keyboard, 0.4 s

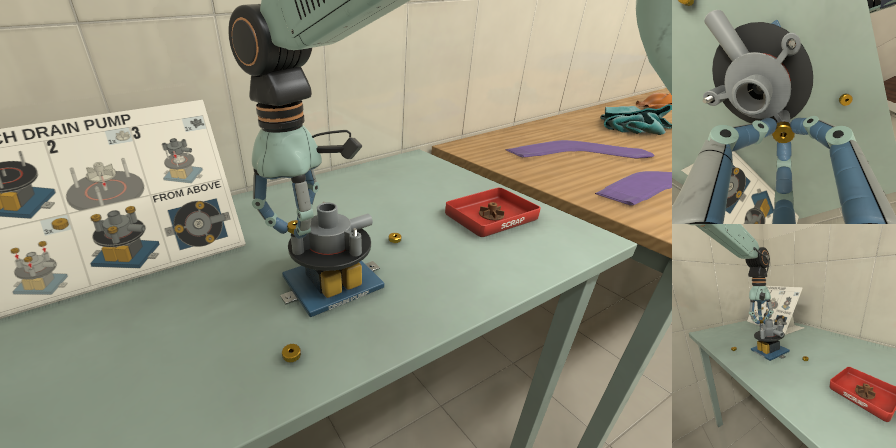R -76 285 490, 1 100 0, -53 0 -85, 19, tips 0 -18 146, 15 8 146, -15 9 146. Camera 422, -2 51 86, 100 5 0

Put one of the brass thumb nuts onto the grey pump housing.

> z7 thumb 0 -12 3 index 18 6 7 middle -15 8 6
